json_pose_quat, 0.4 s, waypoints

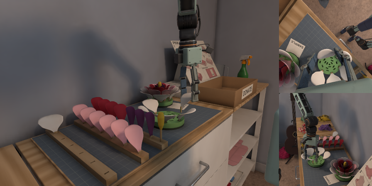R 432 -264 919, -3 -4 -100, -87 50 1, 72. Base. Camera 75 369 1108, 69 -68 -25, -71 -70 -3
{"arm": {"position": [0.432, -0.264, 0.919], "rotation": [0.026, 0.501, -0.865, 0.009], "gripper": 0.072}, "base": [0.000, 0.000, 0.000]}

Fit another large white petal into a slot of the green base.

{"arm": {"position": [0.437, -0.261, 0.911], "rotation": [0.025, 0.501, -0.865, 0.010], "gripper": 0.071}}
